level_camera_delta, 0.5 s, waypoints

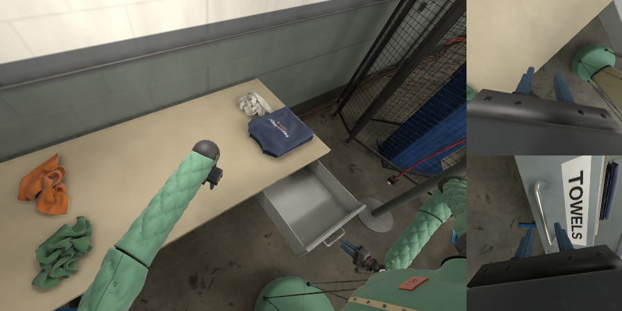R 690 1141 254, -47 47 74, -25 -88 40, 40. L -38 765 386, 0 100 0, 90 0 -43, 40. Base. Camera 1828, 7 82 57, 100 -9 0

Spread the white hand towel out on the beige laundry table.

R625395602441505466500 L500500500 B500500500
